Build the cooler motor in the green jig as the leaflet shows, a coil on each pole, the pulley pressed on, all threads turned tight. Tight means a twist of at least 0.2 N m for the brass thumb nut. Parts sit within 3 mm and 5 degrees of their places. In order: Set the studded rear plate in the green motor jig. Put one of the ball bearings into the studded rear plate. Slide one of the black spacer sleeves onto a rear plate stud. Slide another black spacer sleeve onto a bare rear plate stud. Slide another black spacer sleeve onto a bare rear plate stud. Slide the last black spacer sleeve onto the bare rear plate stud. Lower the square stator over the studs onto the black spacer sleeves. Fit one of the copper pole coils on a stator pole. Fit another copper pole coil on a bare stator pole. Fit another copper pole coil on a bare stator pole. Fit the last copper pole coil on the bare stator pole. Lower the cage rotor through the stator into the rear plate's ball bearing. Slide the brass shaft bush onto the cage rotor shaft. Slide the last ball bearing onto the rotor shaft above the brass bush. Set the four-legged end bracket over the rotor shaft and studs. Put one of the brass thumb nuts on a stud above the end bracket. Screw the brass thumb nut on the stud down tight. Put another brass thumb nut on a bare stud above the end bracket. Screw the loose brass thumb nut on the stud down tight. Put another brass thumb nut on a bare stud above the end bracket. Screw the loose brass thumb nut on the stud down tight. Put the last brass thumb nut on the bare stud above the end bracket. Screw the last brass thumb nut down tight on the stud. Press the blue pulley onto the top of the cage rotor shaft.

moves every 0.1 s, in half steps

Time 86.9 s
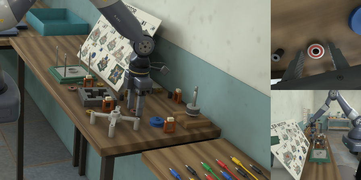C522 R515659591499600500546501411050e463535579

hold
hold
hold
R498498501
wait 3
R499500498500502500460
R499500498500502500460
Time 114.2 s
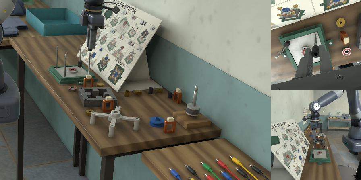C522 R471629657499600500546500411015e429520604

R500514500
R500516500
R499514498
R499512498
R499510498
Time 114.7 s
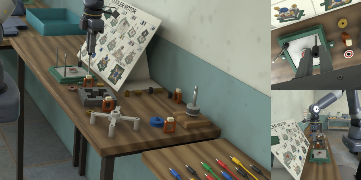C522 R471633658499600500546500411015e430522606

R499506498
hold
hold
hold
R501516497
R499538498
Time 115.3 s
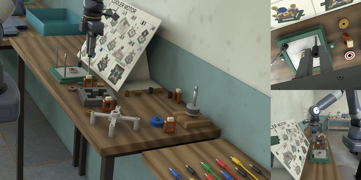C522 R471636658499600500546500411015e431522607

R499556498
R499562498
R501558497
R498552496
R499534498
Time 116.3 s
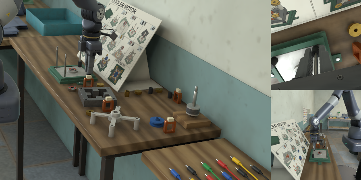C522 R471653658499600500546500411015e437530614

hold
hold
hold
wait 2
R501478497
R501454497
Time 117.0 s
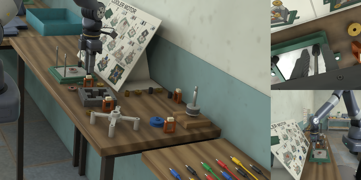C522 R471650658499600499546500411028e437530614

R499428498
R503412496
R516412491501502497500
R534424479502502495495
R554456457502502492500
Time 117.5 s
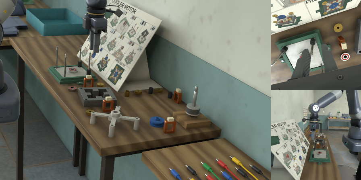C522 R476630655502600501545500411023e431521604

R569484435503504489500
R570498420505504488500
R565498414505504488500
R564498413504504486500
R565498414504504486500
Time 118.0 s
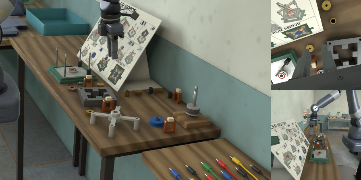C522 R494629634513599505541499409023e434518593

R570498420506504485500
R580498429506504485500
R588500447504504486500
R598498462506504485500
R602498487506504485500
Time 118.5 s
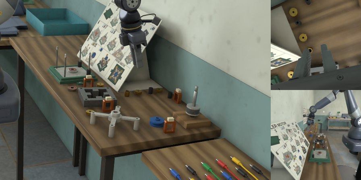C522 R518629619526596510538499407023e442519586

R606498506506506485500
R602506524505506488500
R597516531505504488500
R582538537507504487500
R560562538507504487500
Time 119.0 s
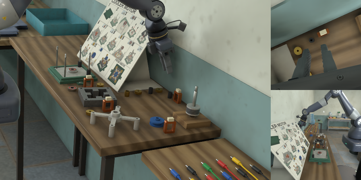C522 R544635626536592513534500406023e457532590

R533578535504502491500
R511582528503500494500
R498566517502500495500
R496542505
R496520500
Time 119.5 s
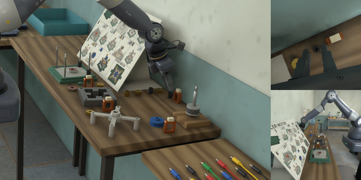C522 R547652631541590514533500406023e465543596

hold
hold
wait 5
R500512500
R499526498
R499528498
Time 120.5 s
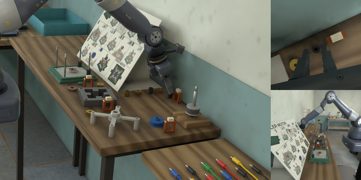C522 R547655632540590514533500406023e466545597

R497520499
R497510499
hold
hold
R499498498502500499477
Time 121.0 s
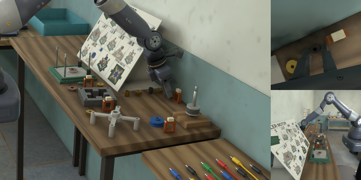C522 R546658632541590514533500406023e467547597

hold
hold
hold
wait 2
R499488498
R499470498
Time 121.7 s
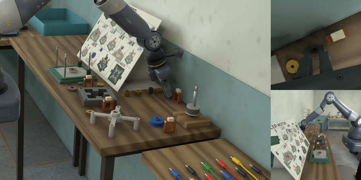C522 R546657631541590515533501406014e467546597

R497444495
R492422486
R491406480498498501500
R489400476499496503500
R478404476501496502500
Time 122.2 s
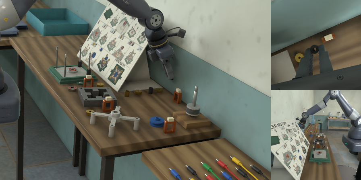C522 R545637628540590515534500406014e459534592

R461412474500494500500
R435434474500494500500
R411464476500494500500
R399486487500496500500
R397494504498496501500
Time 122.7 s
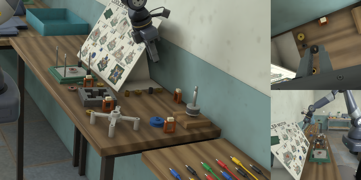C522 R526623622540590517539501408014e441519584

R399498519498494501500
R401500532500494500500
R403500539500494500500
R406500545501494502500
R408500548501496502500
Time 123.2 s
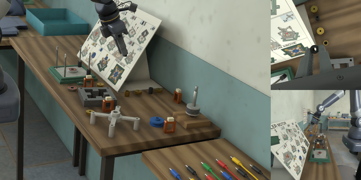C522 R499622631539590519544500410014e426512585

R410498552500496500500
R410498552
R410500552
R412500553
R411500554
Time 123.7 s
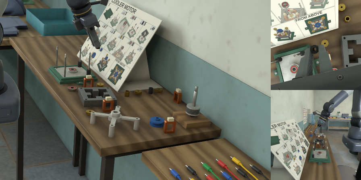C522 R475622645539590519545499411014e415510587

R410500552
R411500554
R412502553
R412504551
R413508550
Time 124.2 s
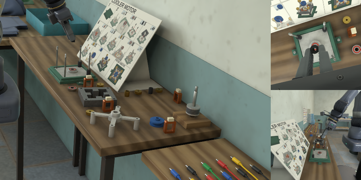C522 R451623659539590519545499411014e408510592

R420514549
R440520535
R470528516
R490526503
hold
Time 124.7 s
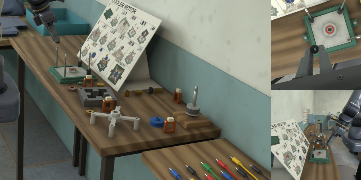C522 R438629667539590519545499411014e405513601

hold
hold
hold
R502500499
R504500498
hold
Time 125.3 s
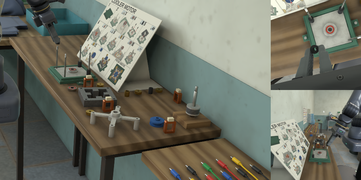C522 R438629667539590519545499411014e405513601

hold
hold
R500506496
R500514496
R501516497
R500512500
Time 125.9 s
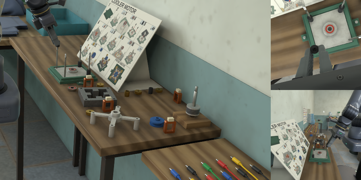C522 R438632667539590519545499411014e405514602

R501512497
R501512497
hold
hold
hold
R499518498
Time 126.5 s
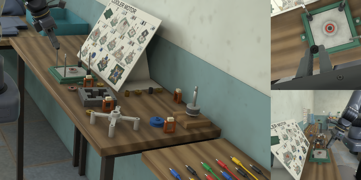C522 R438634667539590519545499411014e406515604

R499540498
R501556497
R501562497
R501560497
R499552498
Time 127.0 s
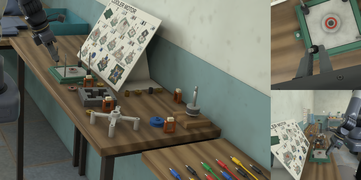C522 R438648667539590519545499411014e408521616

R499534498
R499518498
R501508497
hold
R502498499
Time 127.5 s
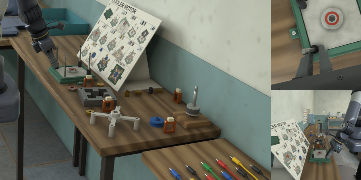C522 R438654666539590519545499411014e409524620

hold
hold
R499498498500500500514
hold
hold
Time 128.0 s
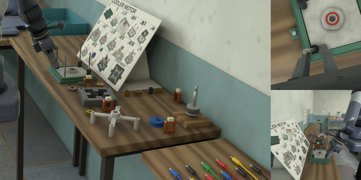C522 R438653667539590519545499411028e409524620

hold
hold
hold
R501478497
R501454497
R501426497
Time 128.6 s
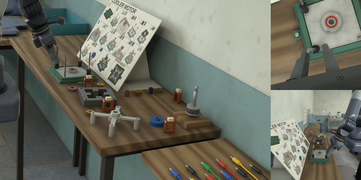C522 R438647666539590519545499411028e408521616

R501406497500498500500
R508396489499490503500
R519404476497482504495
R539424456497474504500
R555448438497466504500
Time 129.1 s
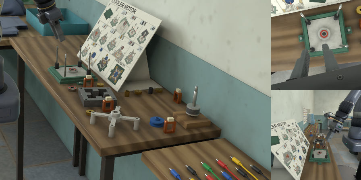C522 R444624660533591523558500419028e406510593

R565468428496462502500
R567482427496462502500
R564490429496462502500
R561494432498462501500
R561498432500460500500
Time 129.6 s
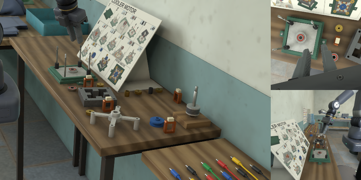C522 R461620641520592532583501444023e408507578

R559500433500462500500
R565500435500462500500
R572500440502462499500
R582500446504460498500
R590500455505462497500
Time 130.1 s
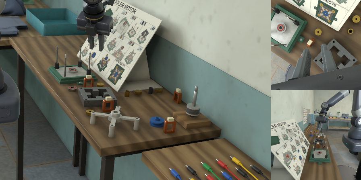C522 R478619627508591539596503473023e418508576

R597500472505464497500
R604500486504468495500
R605500504503480496500
R602500519
R603502530
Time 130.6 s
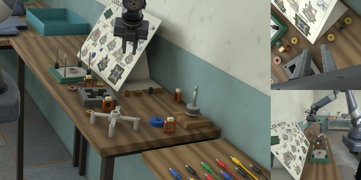C522 R509620626501590544600501496023e441517579

R600508536
R595522539
R586540537
R557568528
R524590519
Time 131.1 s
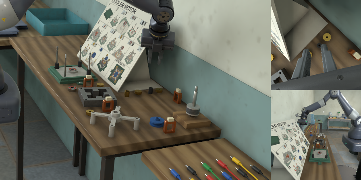C522 R530632636500590544600502496023e460533586

R503600514
R496594509
R496572505
R498548501
R497522499
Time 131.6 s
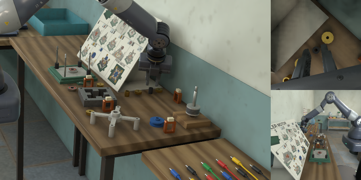C522 R530652638501590544600501495023e468544590

hold
R499498498
hold
R499502498
R497512499
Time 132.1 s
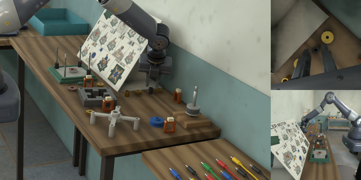C522 R530652637501590544600501495023e469545590

R495522498
R496524497
R497520499
R499510498
hold
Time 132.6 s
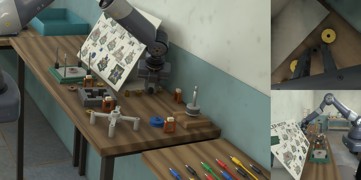C522 R530658637501590544600501495023e471548591

R499498498
hold
hold
hold
R497500499
R496500500
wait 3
R499498498500500500477
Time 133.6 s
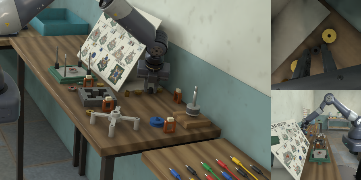C522 R530658638501590544600501495022e470548591

hold
hold
hold
R499486498
R499466498
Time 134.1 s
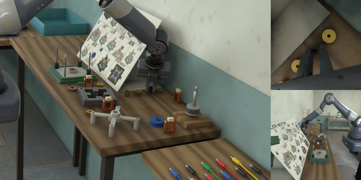C522 R530656637501590544600501495014e470547591

R498440496
R501416493
R501400490
R500394488
R480406481
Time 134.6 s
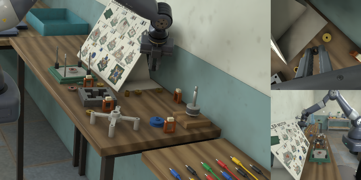C522 R530632635501590544600501495014e462536587

R450422468
R423448460
R409470459
R399486457500496500500
R397494458498490501500
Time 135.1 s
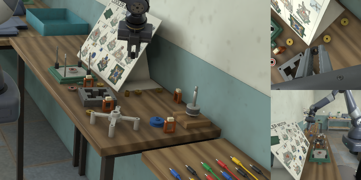C522 R507622625501590544600500497014e444519580

R395498466498484501500
R391500480498478501500
R392500498498476501500
R392500516498474501500
R397500533498472501500
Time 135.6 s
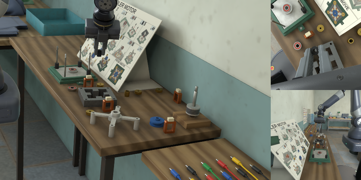C522 R478622623492590542598500518014e427511576

R403498551501472502500
R412500564501474502500
R417502573501474502500
R423506572503476501500
R427512567503480501500
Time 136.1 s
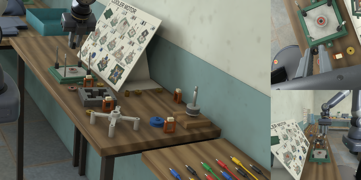C522 R455623641482590539591501541014e419509581

R446520552503484501500
R473530526
R493528508
hold
hold
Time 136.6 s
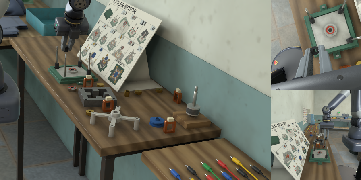C522 R449628646480590539589501545014e421511587

hold
R499500498500498500500
hold
R500508500
R503514501
R502516499
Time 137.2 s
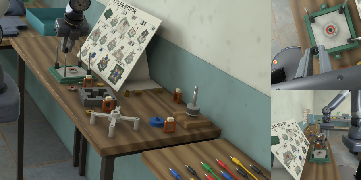C522 R450630646479590539589501546014e423512588

R501514497
R499512498
R500510500
R499506498
hold
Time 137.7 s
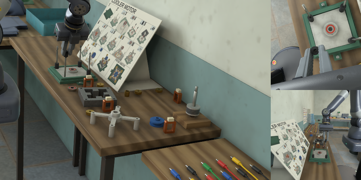C522 R450633646479590539589501546014e425513590

hold
hold
R500518500
R500540500
R499556498
R501562497
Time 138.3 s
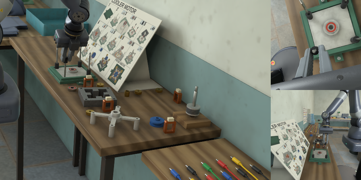C522 R450641646479590539589501546014e429516594

R501560497
R502550499
R499534498
R499520498
R499508498
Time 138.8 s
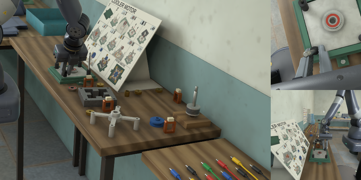C522 R450653646479590539589501546014e437522601

hold
hold
R499500498500500500514
hold
hold
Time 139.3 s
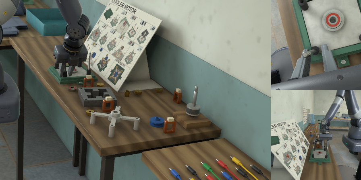C522 R450653646479590539589501546028e438523601

hold
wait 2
R500480500
R500458500
R501434497
R502418495
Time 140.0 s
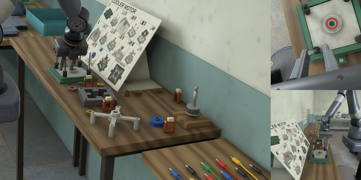C522 R450645646479590539589501546028e432518597

R507414484497502499500
R517426468492504498500
R533468443484508495500
R545510423476510493500
R552530412472512490500
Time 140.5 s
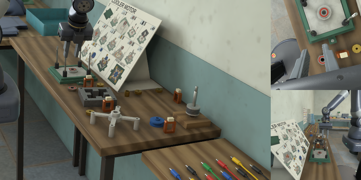C522 R456633635484594529591502541028e424512585

R554536411471512489500
R552540412471512489500
R550542413473512488523
R546544422475510488500
R539548433479508491500
